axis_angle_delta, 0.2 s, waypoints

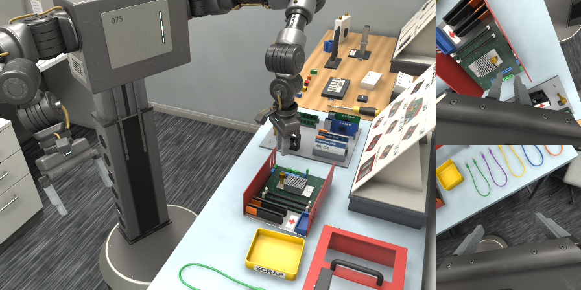R 480 -359 233, 46 9 -88, 20 -98 0, 110. L 536 218 127, 1 0 -100, -94 35 -1, 24. Base. Camera 1223 -523 857, -66 48 -58, 61 79 -3

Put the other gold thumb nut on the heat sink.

right position: 0.0 0.0 0.0
left position: -2.5 2.2 0.7; rotation: -0.01 0.02 1.00 21.0; gripper: 2.8
base: 0.0 0.0 0.0
